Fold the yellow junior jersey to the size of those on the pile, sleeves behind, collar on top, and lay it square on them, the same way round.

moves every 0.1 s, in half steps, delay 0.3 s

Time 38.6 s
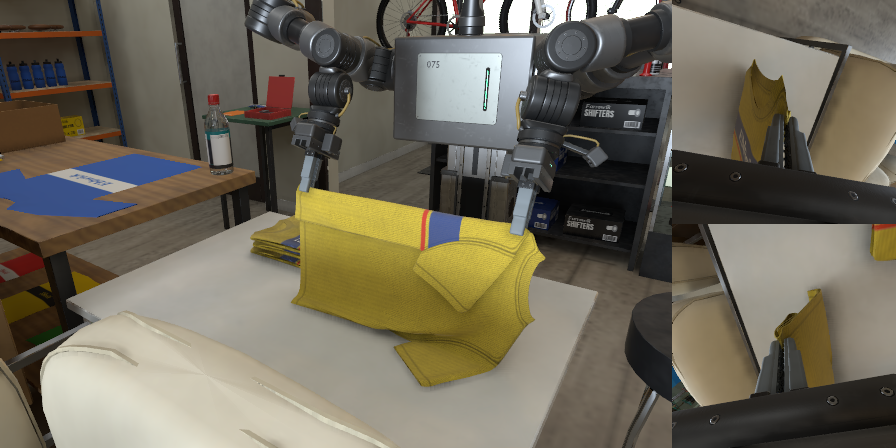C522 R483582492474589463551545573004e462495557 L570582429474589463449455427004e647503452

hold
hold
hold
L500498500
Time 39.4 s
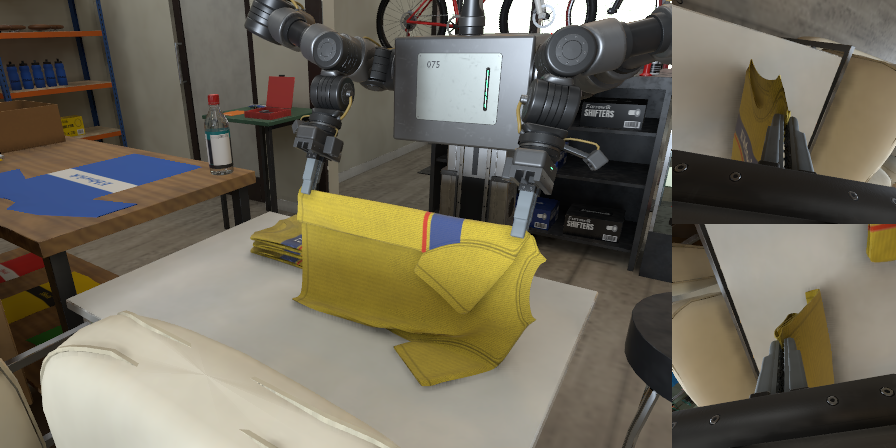C522 R483582492474589463551545573004e462495557 L571582429474589463449455427004e647503452

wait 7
R504506507 L504506507
R509514511 L510514513
R512520516 L512520516
R513522518 L513522518e504504500
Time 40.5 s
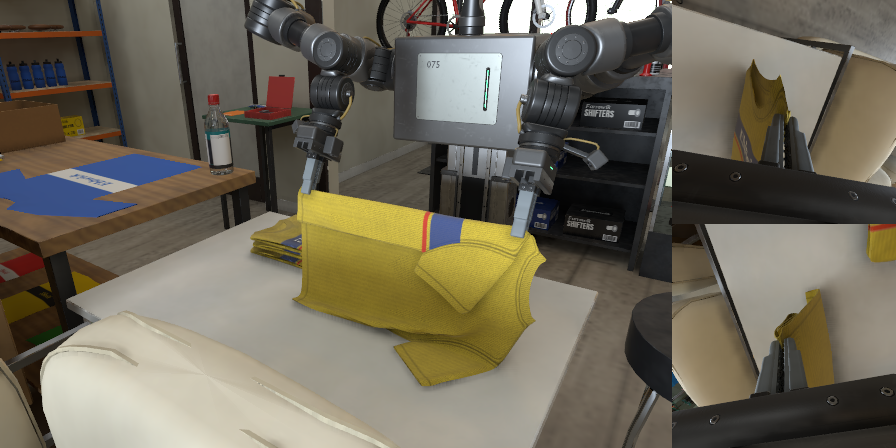C522 R483583493474589463551545573004e462495557 L571583429474589463449455427004e647503452

R515526522498500501500 L515526522498500501500
R516526523 L516526523
R518528527 L518528524
R519530526 L519530526
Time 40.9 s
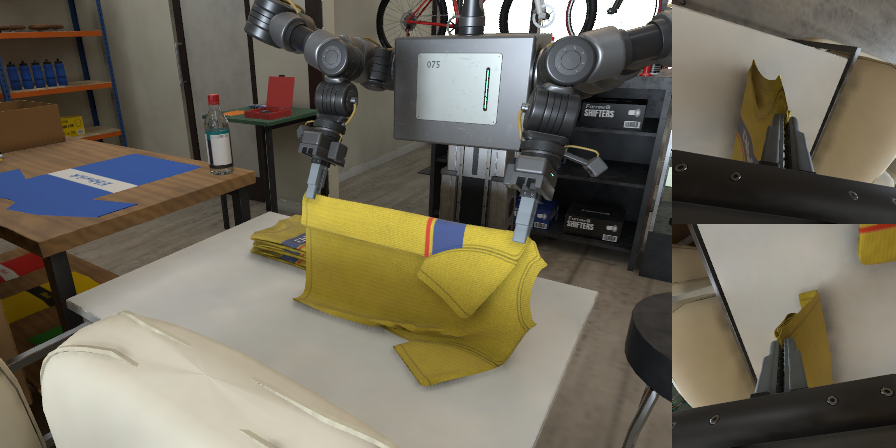C522 R486588497473589463551546573004e462498555 L574588434473589463449454427004e649505452

R520532528 L520532528
R520534528e509514483 L520534528
R521536532e511516482 L521536529
R522538534e511520480 L523538533
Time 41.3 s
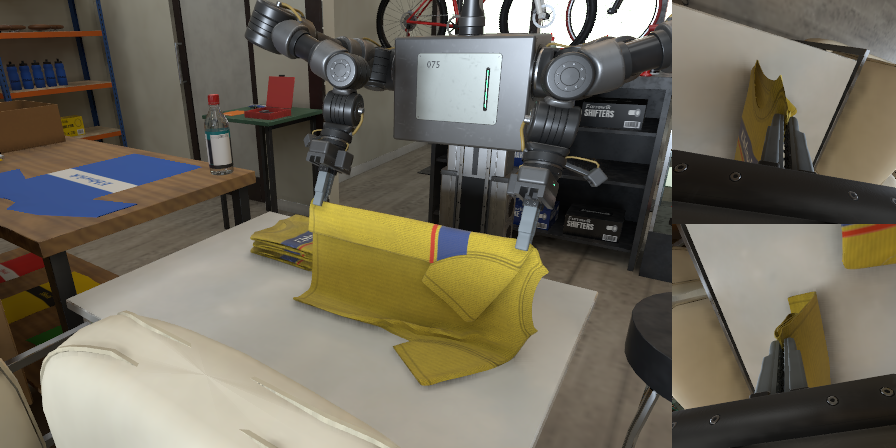C522 R489593501473589462551546573004e463501553 L577593438473589462449454427004e651508451

R524540534 L524540534498500501500
R523540533498500501500 L524540534
R524542534 L524542534
R525542536e529516467 L525542536
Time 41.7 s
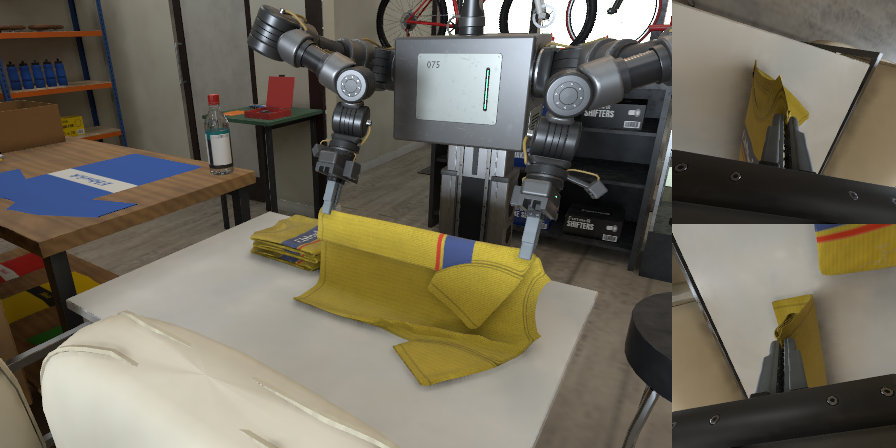C522 R494601508473589462551546572004e465505549 L582601444473589462449453428004e652513451

R526542538e543508462 L526544538
R527544540e548514459 L526544538
R528546541e542534460 L529546539
R528548541 L528546541
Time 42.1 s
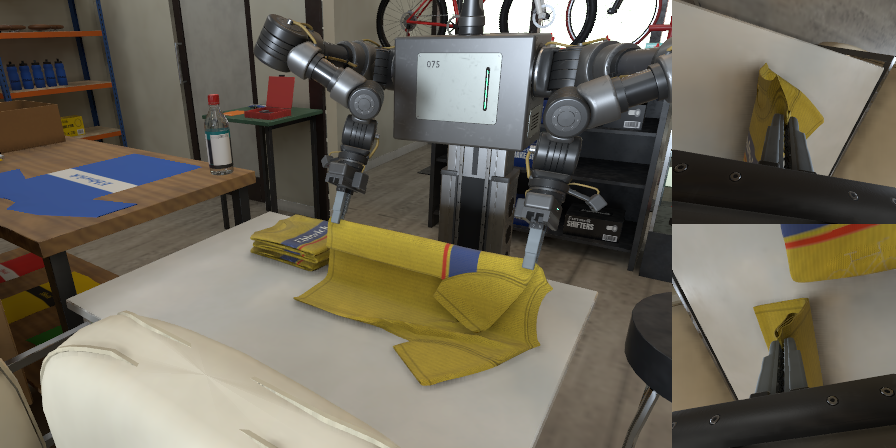C522 R499610515473588461551547572004e471509542 L586609452473588462449453428004e652519450

R528546541e558542456 L528546541
R529546543e578530451 L529548543
R528544541e582534453 L530546540
R526542538 L528542537
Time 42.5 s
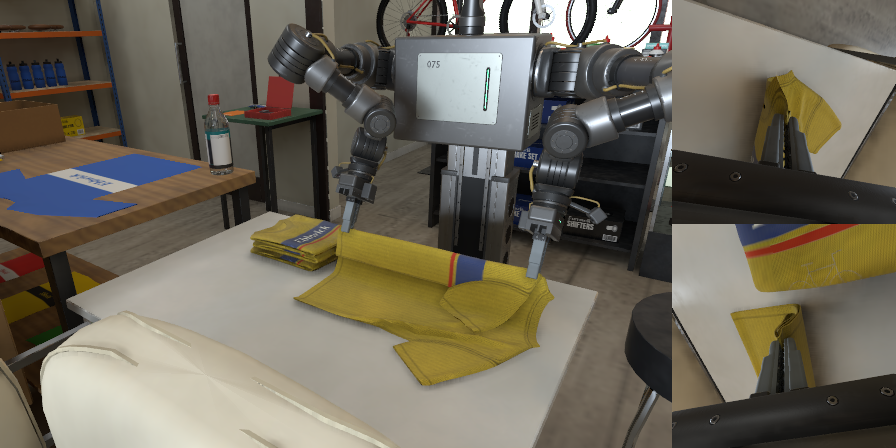C522 R504619523473588461551547572004e480517534 L592619460473588462449453428004e652527449

R524540534 L523538533
R521538532 L521536532
R518532527 L518532527
R516528523 L517528522
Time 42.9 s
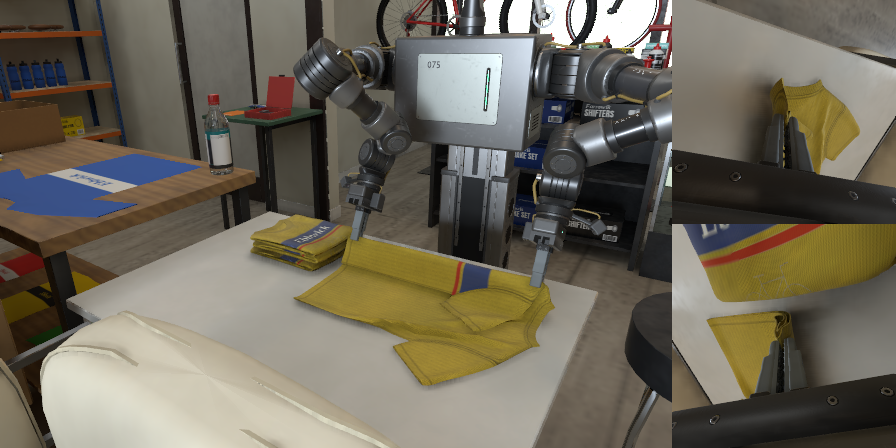C522 R510629531473588462551547572004e495526526 L598629468473588462449453428004e652536449

R514524520 L514524517
R512520516 L512520516
R508518514 L509518516
R507516512e516530500 L508516514
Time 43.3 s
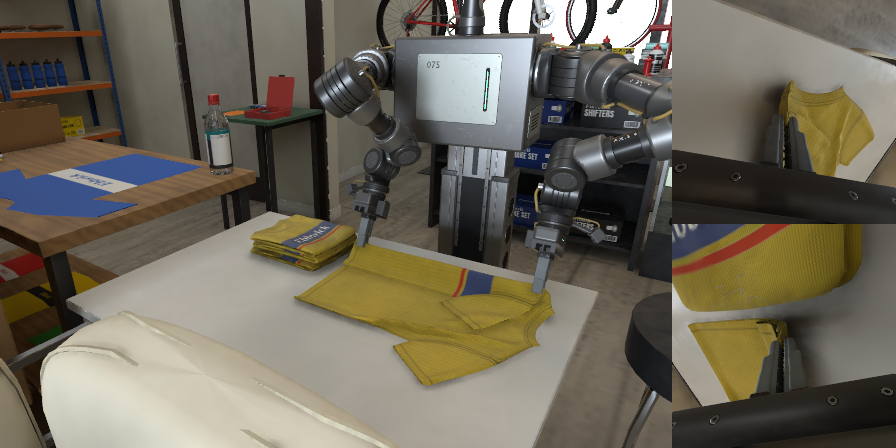C522 R513634535473588462551547572004e505534523 L601634472473588462449453428004e655544450

R507516512e510532501 L508514509
R508514509e504526502 L507512508e510510506
R506510506e501518502 L505512509e504510502
R503508505 L503508505e506510506
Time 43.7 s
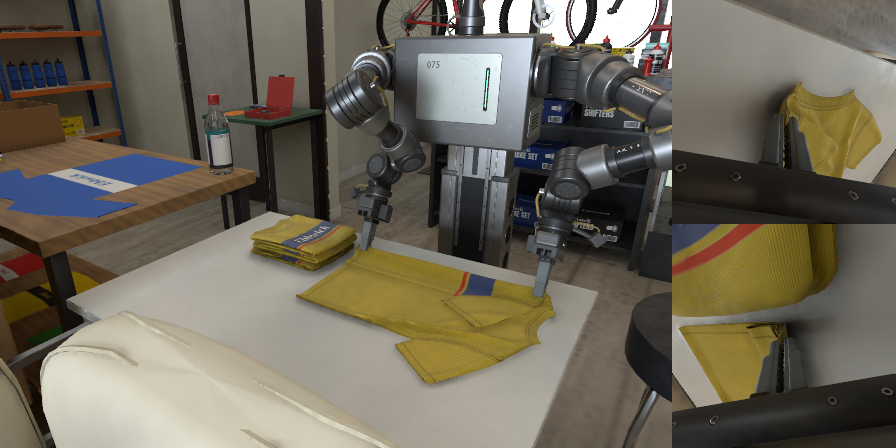C522 R515637538473588462551547572004e509540522 L603637474473588462449453428004e658549452

R499506503500500500500 L502504503e510508506
Le505502504
hold
hold
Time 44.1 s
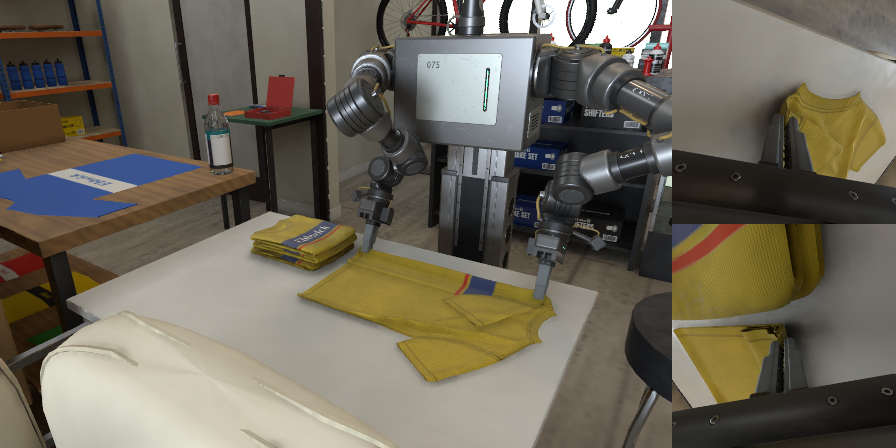C522 R516639539473588462551547572004e510544523 L604639476473588462449453428004e659550453

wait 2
R500498500500500500505 L500500500500500500510
L500500500500500500505
R500498500500500500512 L500498500500500500512
hold
